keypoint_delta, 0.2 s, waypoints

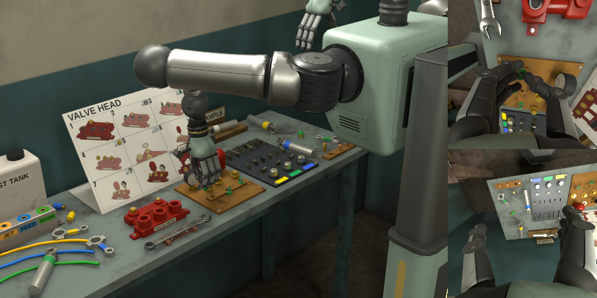R 287 477 1761, 0 100 0, -77 0 -64, 126, tips 0 -75 145, 23 74 147, 0 74 147, -23 74 147. L -78 804 1454, 7 99 -9, -66 11 74, 7, tips 0 11 144, 23 -7 145, 0 -14 147, -23 -7 145. Base. Camera 873, -1 43 90, 100 3 0

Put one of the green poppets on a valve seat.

R499500499500499500500499500 L462492466504499496495500506t500494498i500500500m500508497r500500500 B500500500
